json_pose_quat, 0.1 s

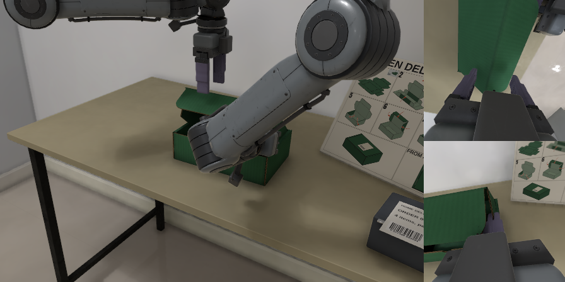R 252 -109 122, 96 0 -29, 1 -100 2, 2. L 255 52 221, 0 -1 -100, -100 -6 0, 76. Base. Camera -539 -381 522, 79 42 -45, 48 -88 2
{"right": {"position": [0.252, -0.109, 0.122], "rotation": [0.004, 0.804, 0.009, 0.595], "gripper": 0.002}, "left": {"position": [0.255, 0.052, 0.221], "rotation": [0.003, 0.727, -0.686, 0.005], "gripper": 0.076}, "base": [0.000, 0.000, 0.000]}

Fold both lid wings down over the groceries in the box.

{"right": {"position": [0.251, -0.109, 0.116], "rotation": [0.002, 0.820, 0.008, 0.572], "gripper": 0.000}, "left": {"position": [0.256, 0.038, 0.206], "rotation": [0.014, 0.708, -0.706, -0.013]}}
